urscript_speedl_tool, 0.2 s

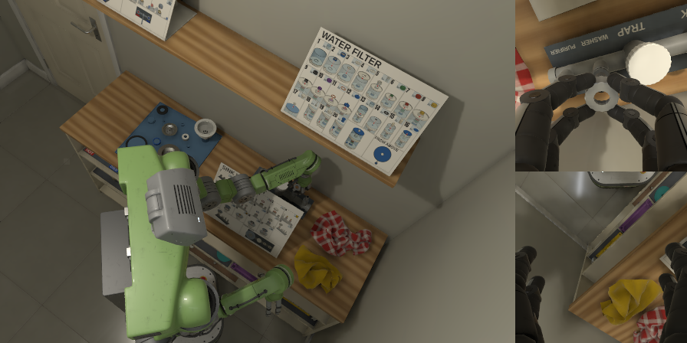R 220 1524 280, 0 100 0, -20 0 98, 126, tips 18 -74 147, 18 74 147, -18 74 147, -18 -74 147. L 377 1622 784, 0 100 0, -64 0 77, 10, tips 19 13 146, 18 -13 146, -18 -13 146, -18 15 146. Base. Camera 1775, 10 88 46, 99 -12 0

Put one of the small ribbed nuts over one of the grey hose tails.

speedl(in_tool([0.000, 0.000, 0.000, 0.00, 0.00, 0.00]), a=5) # right
rq_move(0) # right
set_thumb([0.000, 0.000, 0.000]) # right
set_index([0.000, 0.000, 0.000]) # right
set_middle([0.000, 0.000, 0.000]) # right
set_ring([0.000, 0.000, 0.000]) # right
speedl(in_tool([0.000, 0.000, 0.000, 0.00, 0.00, 0.00]), a=5) # left
rq_move(255) # left
set_thumb([0.000, -0.010, -0.004]) # left
set_index([0.000, 0.012, -0.010]) # left
set_middle([0.000, 0.011, -0.009]) # left
set_ring([0.000, -0.012, -0.005]) # left
set_base([0.000, 0.000, 0.00])
